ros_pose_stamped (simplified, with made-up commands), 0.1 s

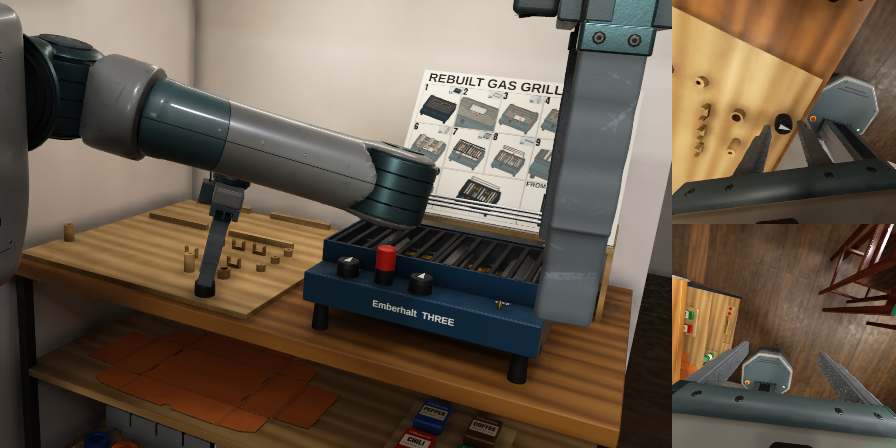R 668 -95 361, 0 0 -100, 0 -100 0, 128. L 140 519 52, -20 -9 -98, 42 -91 0, 48. Base. Camera 644 -469 468, -26 92 -27, 95 29 8
right_pose: {position: {x: 0.6680, y: -0.0948, z: 0.3610}, orientation: {x: 1.000, y: 0.000, z: -0.001, w: 0.000}}
right_gripper: {position: 0.1280}
left_pose: {position: {x: 0.1397, y: 0.5190, z: 0.0519}, orientation: {x: 0.971, y: 0.213, z: -0.106, w: 0.022}}
left_gripper: {position: 0.0480}
base: {forward: 0.0000, left: 0.0000, turn_left: 0.000}

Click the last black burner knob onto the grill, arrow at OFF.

right_pose: {position: {x: 0.6679, y: -0.0949, z: 0.3610}, orientation: {x: 1.000, y: 0.000, z: -0.001, w: 0.000}}
left_pose: {position: {x: 0.1401, y: 0.5188, z: 0.0320}, orientation: {x: 0.972, y: 0.212, z: -0.100, w: 0.021}}
